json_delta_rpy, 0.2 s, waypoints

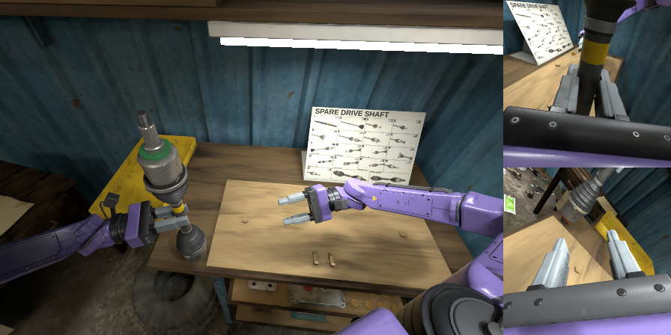R 422 -265 171, 24 95 -19, 62 1 79, 50. L 475 1 241, -15 -99 0, -99 15 -2, 25. Base. Head -23 45. Camera 125 -32 714, 65 -28 -71, -40 -92 0

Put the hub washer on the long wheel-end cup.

{"right": {"position": {"x": -1.7, "y": -113.4, "z": -71.2}, "rotation": {"roll": -32.2, "pitch": -13.9, "yaw": 22.9}}, "left": {"position": {"x": -1.0, "y": -0.1, "z": -2.3}, "rotation": {"roll": -0.3, "pitch": 0.4, "yaw": -0.1}, "grip": 0.15}, "base": {"forward": 0.2, "left": 0.0, "turn_left": 0.0}, "head": {"pan": 0.9, "tilt": 0.0}}
